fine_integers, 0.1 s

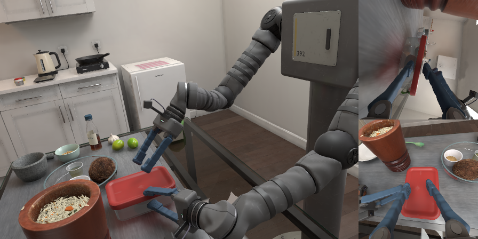R 719 -42 138, 73 14 -67, 18 -98 0, 45. L 726 39 65, 46 -88 -13, 5 -12 99, 27. Camera 831 674 546, -30 -88 -37, -92 37 -13
71854,-4173,13814,-27912,-2557,-12451,4541,72624,3872,6516,16682,4067,3701,2679

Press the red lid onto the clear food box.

71848,-4165,13818,-27908,-2558,-12452,4541,72630,3847,6440,16699,4078,3698,4282
